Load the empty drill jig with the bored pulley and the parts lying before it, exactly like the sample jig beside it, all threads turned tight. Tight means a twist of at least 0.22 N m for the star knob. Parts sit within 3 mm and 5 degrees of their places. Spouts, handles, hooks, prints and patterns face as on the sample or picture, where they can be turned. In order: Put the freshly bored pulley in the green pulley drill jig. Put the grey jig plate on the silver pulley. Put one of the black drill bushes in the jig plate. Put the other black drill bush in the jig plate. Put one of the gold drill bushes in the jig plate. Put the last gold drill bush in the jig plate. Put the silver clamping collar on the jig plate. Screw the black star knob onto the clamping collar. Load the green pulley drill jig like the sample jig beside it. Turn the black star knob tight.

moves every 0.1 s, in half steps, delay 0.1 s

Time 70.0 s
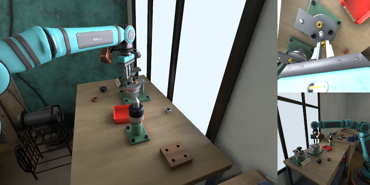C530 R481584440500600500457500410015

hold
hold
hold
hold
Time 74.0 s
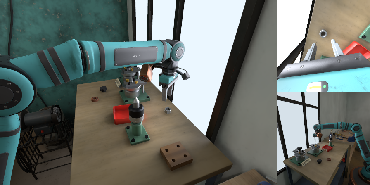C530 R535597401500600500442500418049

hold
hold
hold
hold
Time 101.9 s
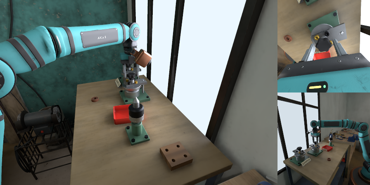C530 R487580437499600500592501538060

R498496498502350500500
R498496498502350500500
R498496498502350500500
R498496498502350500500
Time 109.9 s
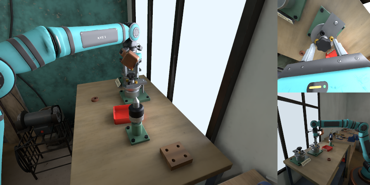C530 R487580437500600500595500469060

R498496498500370500500
R498496498500358500500
R498496498502352500500
R498498498502350500500
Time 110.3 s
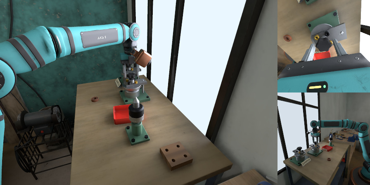C530 R487580437500600499592501538060

R498498498502350500500
R498496498502350500500
R498496498500350500500
R498496498500350500500
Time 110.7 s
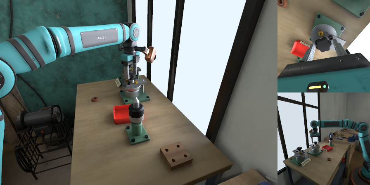C530 R487580437499600500538500593060

R498496498502350498500
R498498498502350500500
R498496498502350500500
R498496498500350500500
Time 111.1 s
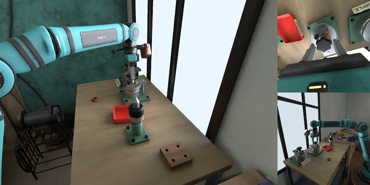C530 R487580437500600500460500592060

R498498498500350500500
R498496498500350500500
R498498496500350500500
R498496498500350500500
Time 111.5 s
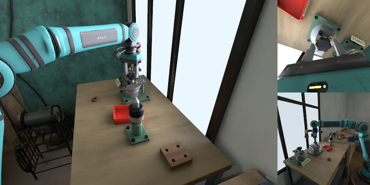C530 R487580437500600500407501536060

R498496498500350502500
R498496498500350502500
R498498498500350502500
R498498498500350500500
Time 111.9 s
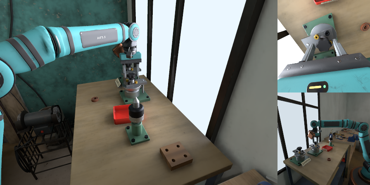C530 R487580437500600500409500459060

R498496498500350500500
R498496498500350500500
R498496498500358500500
R498498498500376500500
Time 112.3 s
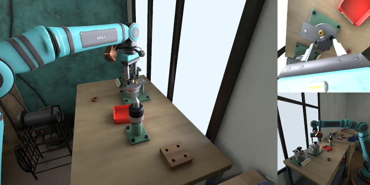C530 R487580437500600500465500406060

R498498498500406500500
hold
R498496498500472500500
hold
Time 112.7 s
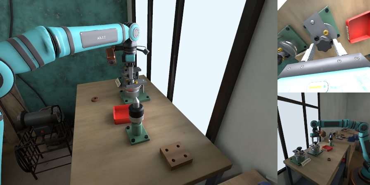C530 R487580437500600500505500400060

hold
hold
hold
R498498498500502500460
R498498498500502500460
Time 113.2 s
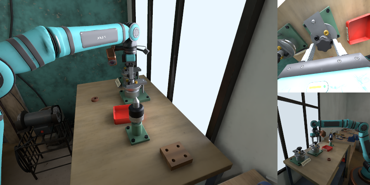C530 R487580437500600500506500400059

R498498498500500500460
R498498498500500500490
R498498498500514500490
R498498498500540500490
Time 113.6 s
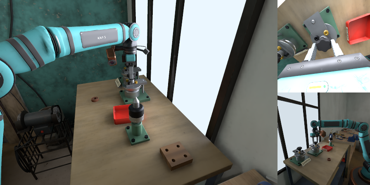C530 R487580437500600500505500400047

R498498498500574500500
R498498498500606500500
R498498498500630500500
R498498498500642500500
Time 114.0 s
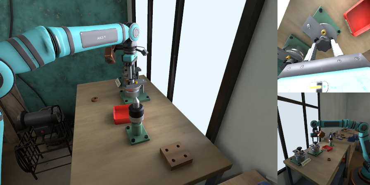C530 R487580437500600500460500408047

R498498498500648500500
R498498498500650500500
R498498498500650500500
R498498498500650500500
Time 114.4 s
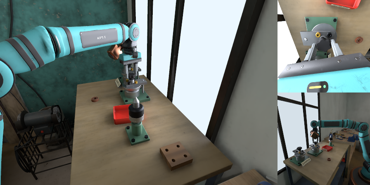C530 R487580437500600500407500464047

R498498498500650500500
R498498498500650500500
R498498498500650500500
R498498498500650500500
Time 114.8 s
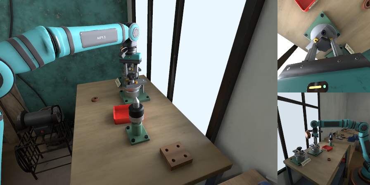C530 R487580437500600500409500541047

R498498498500652500500
R498498498500652500500
R498498498500652500500
R498498498500650500500
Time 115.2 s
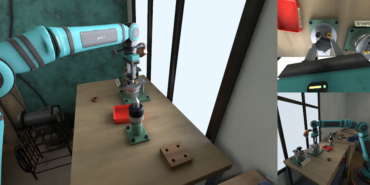C530 R487580437500600500465500594047

R498498498500650500500
R498498498500650500500
R498498498500650500500
R498498498500650500500
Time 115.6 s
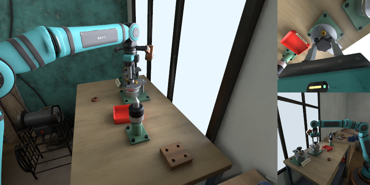C530 R487580437500600500542500591047

R498498498500650500500
R498498498500650500500
R498498498500650500500
R498498498500650500500
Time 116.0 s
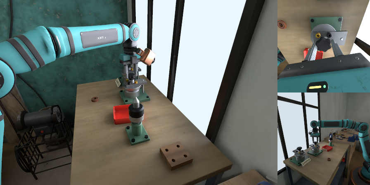C530 R487580437500600500594500534047

R498498498500642500500
R498498498500626500500
R498498498500594500500
R498498498500558500500
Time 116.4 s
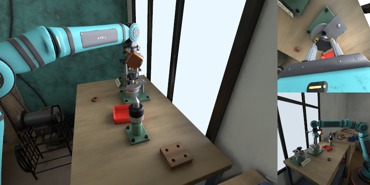C530 R487580437500600500594500466047

hold
hold
hold
hold
